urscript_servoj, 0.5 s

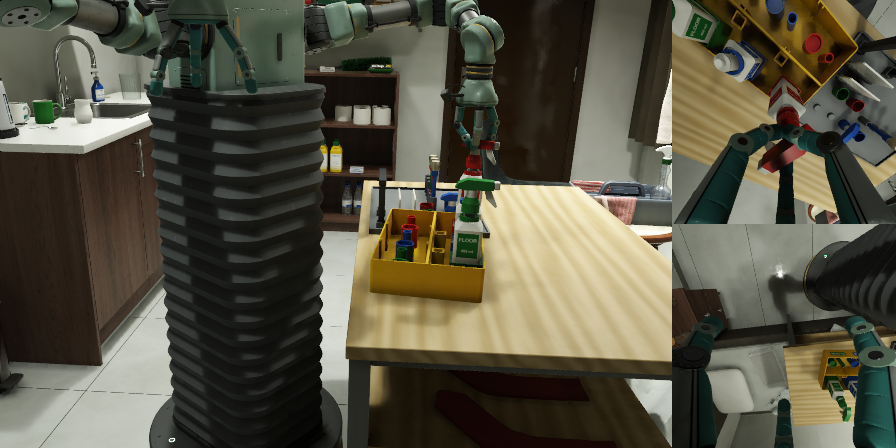R joints 112 71 -82 125 -120 140 95, 339 -345 438, 0 0 -100, 0 100 0, 142, tips 0 -82 147, 71 41 147, -71 41 147. L joints 111 56 -122 107 -108 87 -149, 465 330 268, 0 0 -100, -99 -16 0, 23, tips 0 6 146, 5 -5 147, -40 -19 147. Torso joints 491. Base. Camera 1130 -933 525, -62 72 -31, 75 66 1
servoj([1.9500, 1.2346, -1.4257, 2.1836, -2.1013, 2.4375, 1.6599]) # right
rq_move(0) # right
set_thumb([0.000, -0.082, 0.147]) # right
set_index([0.071, 0.041, 0.147]) # right
set_middle([-0.071, 0.041, 0.147]) # right
servoj([1.9363, 0.9771, -2.1235, 1.8688, -1.8900, 1.5206, -2.6092]) # left
rq_move(214) # left
set_thumb([0.000, 0.006, 0.146]) # left
set_index([0.005, -0.005, 0.147]) # left
set_middle([-0.040, -0.019, 0.147]) # left
set_torso([0.491])
set_base([0.000, 0.000, 0.0000])

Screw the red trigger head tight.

servoj([1.9498, 1.2332, -1.4260, 2.1827, -2.1014, 2.4376, 1.6602]) # right
servoj([1.9016, 0.9607, -2.1217, 1.8568, -1.8995, 1.4907, -2.5906]) # left
rq_move(247) # left
set_thumb([0.000, -0.005, 0.140]) # left
set_index([-0.011, 0.007, 0.135]) # left
set_middle([-0.019, -0.011, 0.142]) # left
set_base([0.000, 0.000, 0.0004])
